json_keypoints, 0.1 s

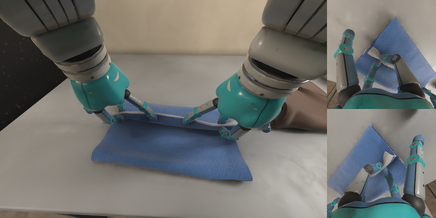R 322 -124 849, 26 -4 -97, -96 13 -26, 0, tips 0 -5 125, 83 0 119, 0 9 124, -76 0 122. L 353 98 851, 25 -3 -97, 96 -15 25, 1, tips 0 7 124, 75 0 122, 0 -7 123, -76 0 122. Base. Head 0 43. Camera 160 0 1046, 73 0 -68, 0 -100 0
{"right": {"points": [291.5, -119.9, 965.0, 331.9, -125.7, 851.6, 312.3, -123.0, 846.4], "thumb": [0.0, -5.1, 124.5], "index": [82.9, 0.0, 118.9], "middle": [0.0, 8.7, 123.5], "ring": [-75.7, 0.0, 121.9]}, "left": {"points": [323.1, 101.6, 967.0, 362.7, 96.2, 853.4, 343.1, 99.2, 848.2], "thumb": [0.0, 6.9, 123.9], "index": [75.2, 0.0, 121.8], "middle": [0.0, -7.0, 123.5], "ring": [-75.6, 0.0, 121.7]}, "base": [0.0, 0.0, 0.000], "head": [0.000, 0.750]}

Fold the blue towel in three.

{"right": {"points": [292.6, -119.5, 964.6, 322.7, -124.1, 848.1, 303.2, -121.4, 844.7], "thumb": [0.0, -11.1, 121.0], "index": [91.9, 0.0, 112.9], "middle": [0.0, 9.2, 118.5], "ring": [-90.2, 0.0, 113.8]}, "left": {"points": [324.7, 101.4, 966.7, 353.8, 97.4, 849.9, 334.3, 100.4, 846.6], "thumb": [0.0, 12.4, 120.4], "index": [87.9, 0.0, 114.7], "middle": [0.0, -9.0, 118.5], "ring": [-88.8, 0.0, 114.1]}, "base": [0.0, 0.0, -0.001]}
